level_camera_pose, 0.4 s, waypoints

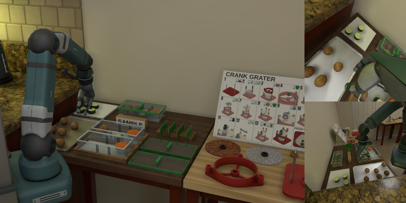R -317 695 1601, -25 86 -44, 37 50 78, 26, tips 15 18 125, 15 75 126, 7 44 74. Base. Camera 797, 0 38 93, 100 1 0
R421674650475586456537550578026t500500500i500500500m500500500 B500500500

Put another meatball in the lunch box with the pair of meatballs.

R411682656492589455514546588026
